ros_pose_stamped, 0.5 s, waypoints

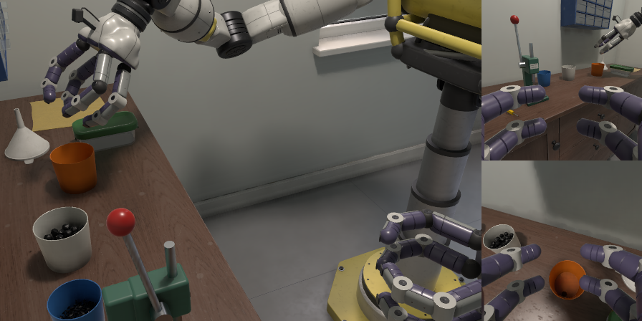R 1033 -240 1004, 71 19 -68, 25 -97 0, 62, tips 29 -46 225, 29 42 222, -29 43 222, -29 -43 223. L 726 421 949, 74 -67 -7, -67 -74 0, 50, tips 29 38 212, 29 -38 212, -29 -38 212, -29 37 212. Camera 1163 770 1468, -42 -74 -53, -87 49 0
right_pose: {position: {x: 1.0327, y: -0.2396, z: 1.0042}, orientation: {x: -0.909, y: -0.117, z: -0.397, w: 0.051}}
right_gripper: {position: 0.0624}
right_thumb: {thumb_x: 0.0295, thumb_y: -0.0456, thumb_z: 0.2248}
right_index: {index_x: 0.0295, index_y: 0.0425, index_z: 0.2223}
right_middle: {middle_x: -0.0295, middle_y: 0.0428, middle_z: 0.2223}
right_ring: {ring_x: -0.0295, ring_y: -0.0426, ring_z: 0.2225}
left_pose: {position: {x: 0.7259, y: 0.4207, z: 0.9486}, orientation: {x: 0.683, y: -0.263, z: 0.635, w: 0.246}}
left_gripper: {position: 0.0496}
left_thumb: {thumb_x: 0.0295, thumb_y: 0.0377, thumb_z: 0.2123}
left_index: {index_x: 0.0295, index_y: -0.0375, index_z: 0.2123}
left_middle: {middle_x: -0.0295, middle_y: -0.0376, middle_z: 0.2125}
left_ring: {ring_x: -0.0295, ring_y: 0.0373, ring_z: 0.2123}

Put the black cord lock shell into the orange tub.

right_pose: {position: {x: 1.0192, y: -0.2391, z: 1.0233}, orientation: {x: -0.910, y: -0.118, z: -0.394, w: 0.051}}
right_gripper: {position: 0.0598}
right_thumb: {thumb_x: 0.0295, thumb_y: -0.0426, thumb_z: 0.2228}
right_index: {index_x: 0.0295, index_y: 0.0428, index_z: 0.2224}
right_middle: {middle_x: -0.0295, middle_y: 0.0432, middle_z: 0.2221}
right_ring: {ring_x: -0.0295, ring_y: -0.0422, ring_z: 0.2223}
left_pose: {position: {x: 0.7259, y: 0.4207, z: 0.9487}, orientation: {x: 0.683, y: -0.263, z: 0.635, w: 0.245}}
left_gripper: {position: 0.0494}
left_thumb: {thumb_x: 0.0295, thumb_y: 0.0377, thumb_z: 0.2128}
left_index: {index_x: 0.0295, index_y: -0.0376, index_z: 0.2124}
left_middle: {middle_x: -0.0295, middle_y: -0.0378, middle_z: 0.2124}
left_ring: {ring_x: -0.0295, ring_y: 0.0375, ring_z: 0.2124}
